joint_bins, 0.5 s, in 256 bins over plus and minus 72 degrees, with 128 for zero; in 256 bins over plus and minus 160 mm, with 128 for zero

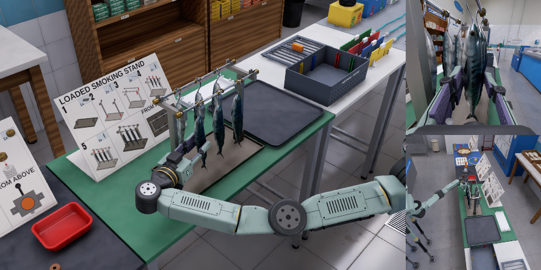R joints -45 77 55 35 31 109 -102, 822 119 166, -4 -100 3, -100 4 5, 39. Torso joints 619. Base. Camera 315 933 947, 41 -68 -61, -87 -50 -2

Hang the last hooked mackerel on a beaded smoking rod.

130 128 127 125 128 129 132 72 128 128 128 128
